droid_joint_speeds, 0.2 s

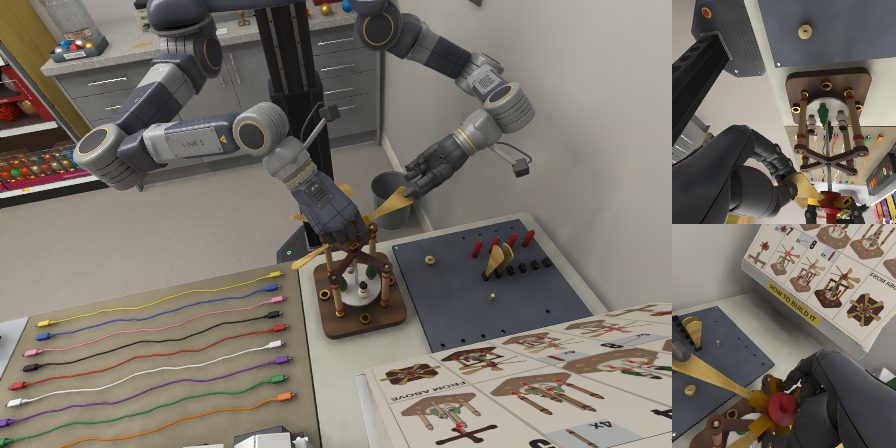R joints 25 79 -80 95 64 -63 52, 503 45 245, -13 27 -95, 91 41 -1, 34, tips 14 13 124, 15 80 125, 6 43 74, -10 41 66, -21 39 60. L joints 75 61 -79 98 112 -83 146, 446 170 247, 39 -92 -7, 44 12 89, 0, tips 16 -41 124, 24 -54 125, 9 -52 125, -10 -43 56, -22 -42 51. Torso joints 618. Base. Camera 883 -16 708, -65 5 -76, 19 98 -9

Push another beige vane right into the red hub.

[-0.01, 0.00, 0.00, 0.00, -0.01, 0.00, 0.01, 0.67, 0.005, 0.003, 0.000, 0.000, 0.000, 0.000, 0.000, 0.000, 0.000, 0.000, 0.000, 0.000, 0.000, 0.000, 0.000, -0.02, -0.01, -0.01, 0.00, -0.01, 0.02, 0.00, 1.00, 0.000, 0.000, 0.000, -0.002, 0.001, -0.005, 0.001, 0.006, -0.005, 0.002, -0.008, 0.001, 0.000, 0.000, 0.000, 0.000, 0.000, 0.000, 0.00]
